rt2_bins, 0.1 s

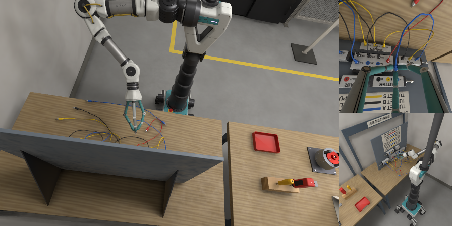R 553 -281 1029, 77 19 -61, 10 91 40, 13, tips 0 -11 200, 8 8 198, -13 8 199. Base. Camera 907 -191 1964, -45 7 -89, -10 99 13

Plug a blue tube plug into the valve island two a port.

0 136 118 123 128 130 122 255 128 128 128 128 128 128 128 128 128 128 128 128
